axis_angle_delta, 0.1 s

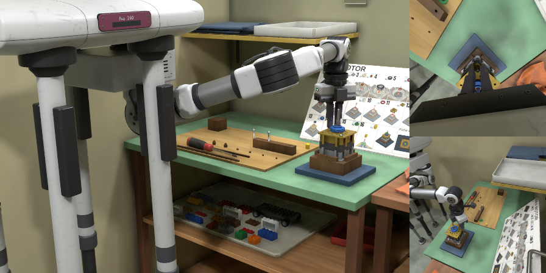R 696 -300 920, 0 0 -100, 80 -60 0, 12. Base. Camera -696 -983 1309, 73 62 -27, 64 -77 -2

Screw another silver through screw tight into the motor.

position: 0.0 0.0 -0.1; rotation: -0.01 0.00 1.00 29.1
base: 0.0 0.0 0.0
